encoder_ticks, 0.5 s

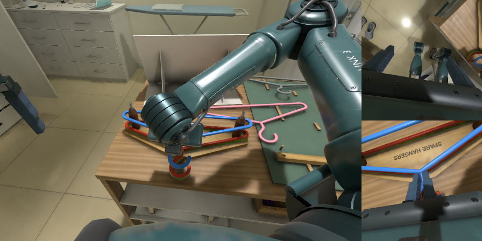R joints 107 32 -108 135 -107 96 136, 369 -153 84, 41 -30 -86, -57 -82 2, 8. L joints 123 44 -96 111 118 -97 67, 380 165 238, 0 0 -100, 0 -100 0, 110. Torso joints 258. Base. Head -24 43. Camera 105 -34 431, 67 -30 -68, -41 -91 0
3266,2412,814,3581,832,3144,3597,8,3442,2553,957,3312,3387,940,2815,110,258,0,0,2048,1774,2538

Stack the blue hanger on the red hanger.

3228,2393,757,3574,764,3115,3631,0,3442,2553,957,3313,3387,940,2815,110,258,0,0,2048,1776,2538
